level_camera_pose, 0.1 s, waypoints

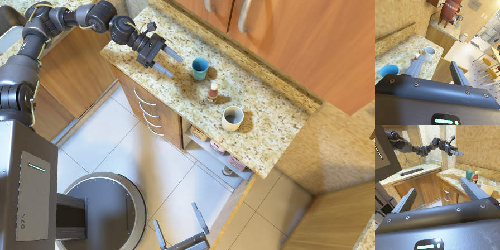R -34 921 37, -40 8 91, 91 -10 40, 110. L -44 930 528, 82 35 -45, -42 -17 -89, 65. Camera 1999, 0 95 32, 100 0 0
R491730259460508591591490540110 L489732382582535455458483411065

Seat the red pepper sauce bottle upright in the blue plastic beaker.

L501744384576550459458489410065
